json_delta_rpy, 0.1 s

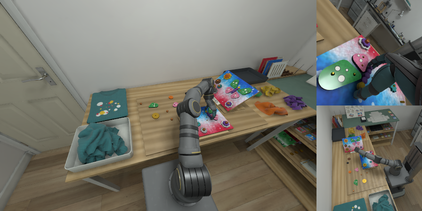R 389 -327 44, 0 0 -100, -100 -1 0, 71, tips 12 -3 104, 18 81 105, 3 81 105. Base. Camera 18 138 622, 67 -17 -72, -25 -97 0

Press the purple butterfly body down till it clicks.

{"arm": {"position": {"x": 0.0, "y": 0.0, "z": 2.7}, "grip": 0.89, "thumb": {"thumb_x": 1.0, "thumb_y": -0.7, "thumb_z": 0.0}}}
